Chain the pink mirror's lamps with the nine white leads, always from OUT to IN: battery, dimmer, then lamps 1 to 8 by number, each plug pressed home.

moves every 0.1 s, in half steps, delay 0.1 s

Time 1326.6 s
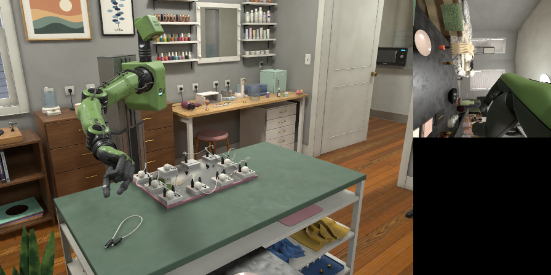C517 R438593439490553416591471471013t515527624i515566625m506544574r490540566e393556551

R488594541504526517500t500501500
R484592550506524516500
R481590555507522515500
R482582557507520512500
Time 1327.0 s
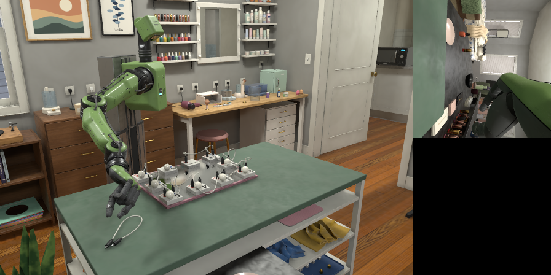C517 R435612446469553421588483455012t515528624i515566625m506544574r490540566e391562552

R483572555508518509500
R487552544506514508500
R490534532504508505500
R494516515503504503500
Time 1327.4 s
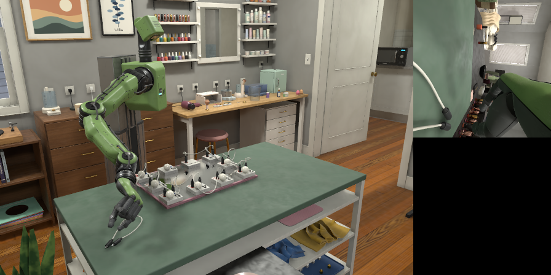C517 R431627457456554428582492443012t515528624i515566625m506544574r490540566e388569554

R498508507
hold
hold
hold
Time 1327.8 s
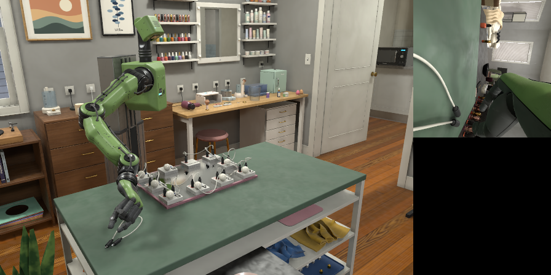C517 R430629459454554430581494442012t515528624i515566625m506544574r490540566e388569555

hold
R508510516503500497500t500502500i500499500
R516522531505500496500t501506499i501495499m500499499r500501498
R520526540505500496500t500501500i500499500m500499500r500501500
R519526539506500498500t500505499i500495499m500500499r500500499
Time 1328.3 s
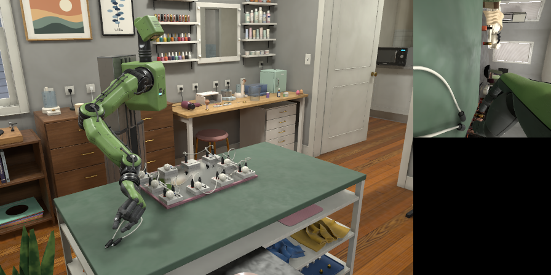C517 R432632463455556431581493442007t515531624i516563625m507544573r490540565e387570555

R512530527506500498500t500499500i500501500m500500501r500500501
R505532512506500498500t500505499i500496499m500500499r500500499
R500526500t500497501i500503501m500500501r500500501
R498516494
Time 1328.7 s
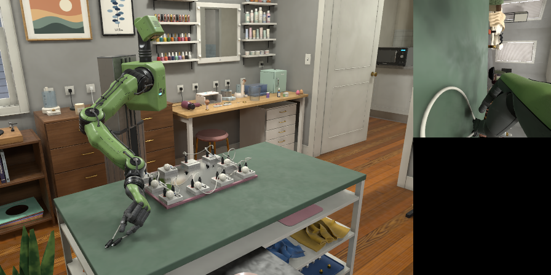C517 R435638468455560433581494441004t515534623i516561624m507543573r490541565e387574557

R494508487
R490502482
R488498476499498498500
R486498477
